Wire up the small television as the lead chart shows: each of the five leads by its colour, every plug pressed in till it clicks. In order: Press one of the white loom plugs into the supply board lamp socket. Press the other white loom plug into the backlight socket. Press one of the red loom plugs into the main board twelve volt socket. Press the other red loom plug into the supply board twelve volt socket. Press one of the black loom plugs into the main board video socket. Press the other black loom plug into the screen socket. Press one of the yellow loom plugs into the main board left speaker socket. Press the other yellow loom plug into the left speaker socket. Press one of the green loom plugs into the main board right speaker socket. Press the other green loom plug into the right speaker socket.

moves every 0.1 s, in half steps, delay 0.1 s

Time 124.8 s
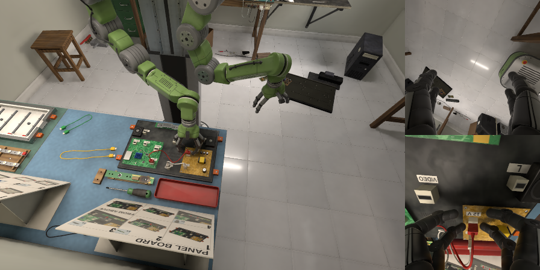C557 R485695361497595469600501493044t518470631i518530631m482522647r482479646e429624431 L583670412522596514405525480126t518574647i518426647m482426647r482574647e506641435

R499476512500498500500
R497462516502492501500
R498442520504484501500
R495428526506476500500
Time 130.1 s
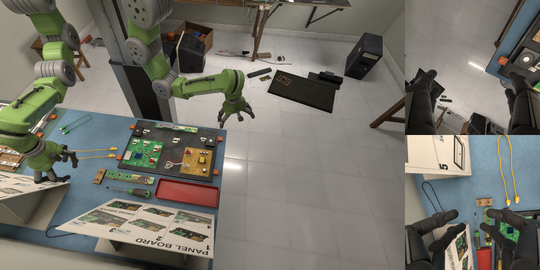C557 R379660319500600500521500598044t518470630i518530631m482522647r482479646e368615393 L539670388523596514405525480126t518574647i518426647m482426647r482574647e462641411

R503534424496484501500e507494440
R502536426496482501500
R503538432494480500500
R504542443492482498500
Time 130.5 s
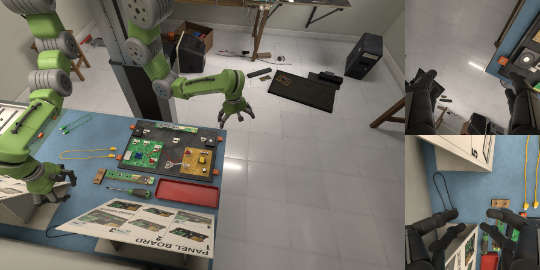C557 R380667303499600499508501600044t518470630i518530631m482522647r482479646e369614380 L539670388523596514405525480126t518574647i518426647m482426647r482574647e462641411

R505546454492482498500
R504548464494482500500
R506550471494482500500
R505550474494482500500
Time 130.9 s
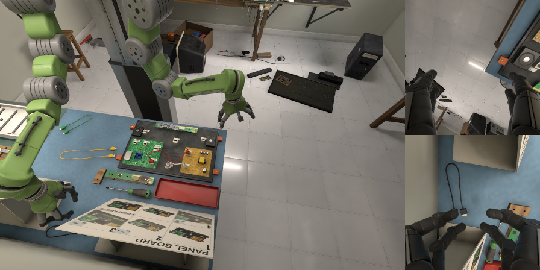C557 R381677292500600497495503600044t518470630i518530631m482522647r482479646e370614371 L539670388523596514405525480126t518574647i518426647m482426647r482574647e462641412

R504544478494484500500
R503534482496488499500
R503522488496492499500
R502514494
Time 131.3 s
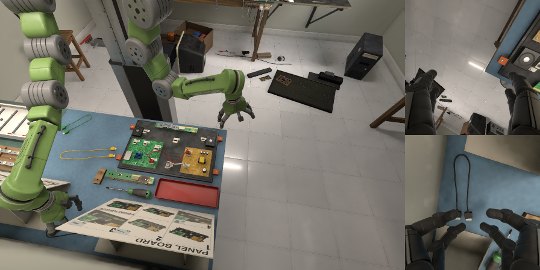C557 R382687287501600495483505598044t518470630i518530631m482522647r482479646e371614366 L539670388523596514405525480126t518574647i518426647m482426647r482574647e462641412

hold
R498500501498498499500
hold
hold
